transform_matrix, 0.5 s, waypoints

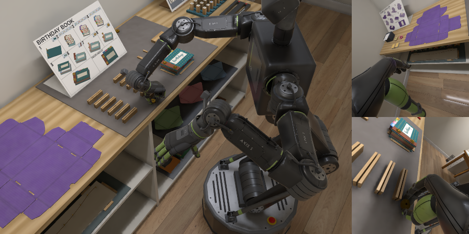R 495 -148 821, 0 -1 -100, -73 -68 0, 15, tips 15 24 124, 24 57 126, 7 52 125, -10 40 63, -21 39 57. L 402 391 1098, 0 -1 -100, -100 0 0, 96, tips 15 12 123, 21 -106 124, 4 -106 125, -13 -107 122, -28 -104 102. Base. Camera 415 1070 1990, -1 -69 -73, -100 3 -2
right matrix: 0.684 -0.730 0.001 0.495 -0.730 -0.684 -0.006 -0.148 0.005 0.004 -1.000 0.821; gripper: 0.015; thumb: 0.015 0.024 0.124; index: 0.024 0.057 0.126; middle: 0.007 0.052 0.125; ring: -0.010 0.040 0.063; little: -0.021 0.039 0.057
left matrix: 0.004 -1.000 0.000 0.402 -1.000 -0.004 -0.006 0.391 0.006 0.000 -1.000 1.098; gripper: 0.096; thumb: 0.015 0.012 0.123; index: 0.021 -0.106 0.124; middle: 0.004 -0.106 0.125; ring: -0.013 -0.107 0.122; little: -0.028 -0.104 0.102
base: 0.000 0.000 0.000

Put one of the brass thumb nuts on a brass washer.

right matrix: 0.684 -0.729 0.001 0.496 -0.729 -0.684 -0.001 -0.147 0.001 -0.001 -1.000 0.841; gripper: 0.001; thumb: 0.016 0.033 0.123; index: 0.023 0.050 0.123; middle: 0.006 0.047 0.123; ring: -0.010 0.040 0.059; little: -0.021 0.039 0.054
left matrix: 0.004 -1.000 0.002 0.403 -1.000 -0.004 -0.006 0.391 0.006 -0.002 -1.000 1.098
